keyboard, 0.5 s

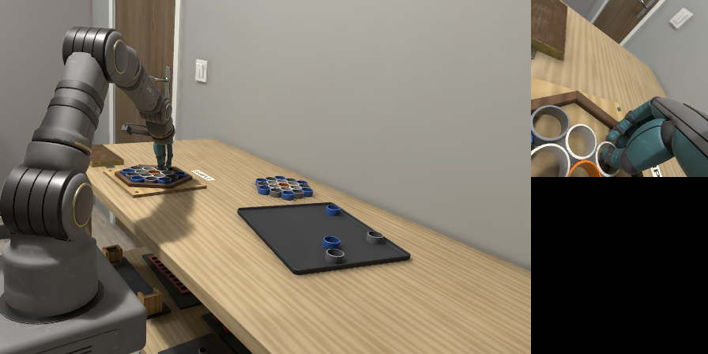R -253 347 1176, 0 100 8, 8 -8 99, 10, tips 13 28 105, 18 51 106, 3 51 105. Base. Camera 374, 3 28 96, 100 -10 0

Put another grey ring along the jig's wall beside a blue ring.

> d36 r23 s36 k1 e6
